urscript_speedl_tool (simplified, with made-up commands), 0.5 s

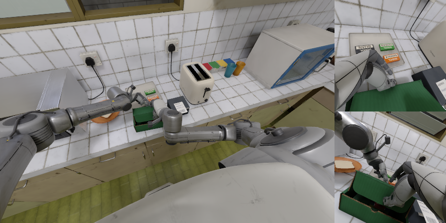R -84 565 425, -33 90 28, -21 -37 91, 33, tips 13 17 134, 17 84 136, 6 47 81, -11 44 71. L -123 625 537, 75 66 -9, 22 -37 -90, 6, tips 16 -35 134, 17 -67 135, 7 -47 80, -11 -43 71. Base. Head -23 53. Camera 693, 0 80 60, 100 0 0

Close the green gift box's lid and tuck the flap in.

right: speedl(in_tool([-0.003, -0.023, 0.016, 0.06, 0.00, 0.03]), a=5)
right: rq_move(181)
right: set_thumb([-0.001, -0.003, -0.001])
right: set_index([0.001, 0.004, 0.000])
right: set_middle([0.000, 0.000, 0.000])
right: set_ring([0.000, 0.000, 0.000])
left: speedl(in_tool([0.000, 0.000, 0.000, 0.00, 0.00, 0.00]), a=5)
left: rq_move(228)
left: set_thumb([0.000, 0.002, 0.000])
left: set_index([0.000, 0.000, 0.000])
left: set_middle([0.000, 0.000, 0.000])
left: set_ring([0.000, 0.000, 0.000])
set_base([0.000, 0.000, 0.000])
set_head([0.00, 0.00])
